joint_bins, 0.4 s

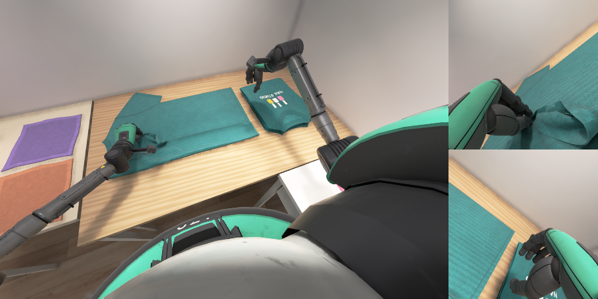R joints 26 33 -4 95 31 -74 6, 576 -338 173, 8 1 -100, 100 2 8, 42, tips 15 18 125, 21 75 125, 4 76 125, -13 76 122, -27 78 110. L joints 36 42 -65 86 -31 -34 94, 596 186 30, 53 -4 -84, -84 7 -54, 0, tips 14 -40 125, 22 -51 126, 4 -47 125, -13 -47 122, -27 -49 109. Torso joints 331. Base. Head -20 56. Camera 86 -24 573, 49 -19 -85, -34 -94 2

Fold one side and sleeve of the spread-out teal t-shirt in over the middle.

128 128 128 128 128 128 128 111 128 128 128 128 128 128 128 128 128 128 128 128 128 128 128 135 130 124 130 147 127 117 0 128 127 127 128 129 127 128 128 128 128 128 128 128 128 128 128 128 128 128 128 128
